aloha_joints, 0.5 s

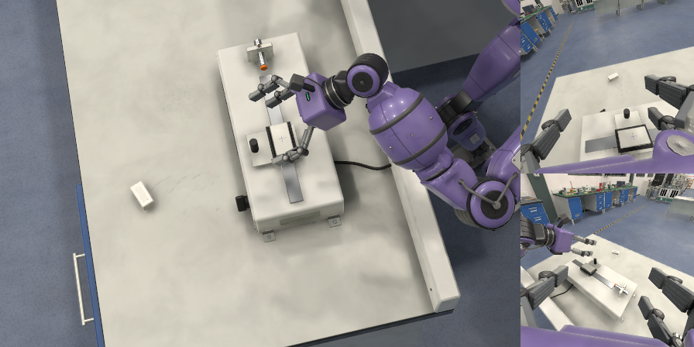R joints 38 85 65 142 -87 99 56, 428 -292 390, 86 15 -48, 8 -99 -15, 128. L joints 104 37 -42 105 -141 86 50, 701 -122 257, 74 -35 -57, -43 -90 0, 128. Torso joints 357. Camera 1069 552 1831, -18 -36 -92, -79 61 -8
[1.824, 0.648, -0.738, 1.840, -2.460, 1.496, 0.867, 1.00, 0.661, 1.477, 1.130, 2.479, -1.519, 1.727, 0.971, 1.00, 0.357]

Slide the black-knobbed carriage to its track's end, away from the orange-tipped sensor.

done
